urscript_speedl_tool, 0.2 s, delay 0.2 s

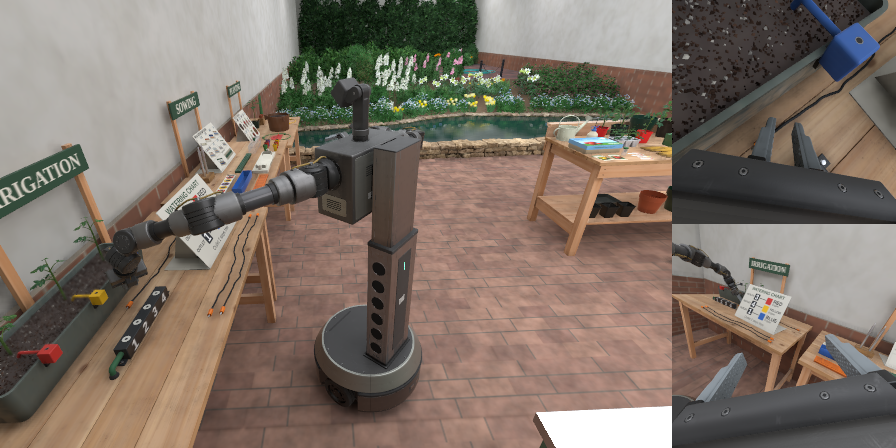R -38 546 1895, -86 9 -51, -49 -43 76, 110. L -757 756 968, -39 82 43, 74 0 67, 24. Base. Camera 831, -1 48 88, 100 3 0

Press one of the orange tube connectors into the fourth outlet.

speedl(in_tool([0.000, 0.000, 0.000, 0.00, 0.00, 0.00]), a=5) # right
rq_move(0) # right
speedl(in_tool([-0.033, -0.005, 0.102, 0.07, 0.00, -0.11]), a=5) # left
rq_move(200) # left
set_base([0.000, 0.000, 0.00])
